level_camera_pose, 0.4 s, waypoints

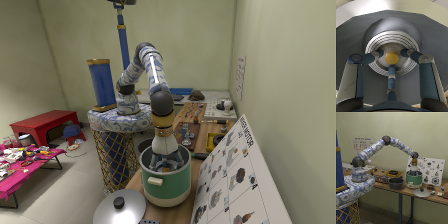R -26 378 444, 0 100 0, 18 0 -98, 44, tips 0 -30 147, 26 15 147, -26 15 146. Base. Camera 467, -2 33 94, 100 5 0
R494594361500600500518500402044t500500500i500500500m500500500 B500500500

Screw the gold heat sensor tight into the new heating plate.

R494595361500600501588500452046i501500500
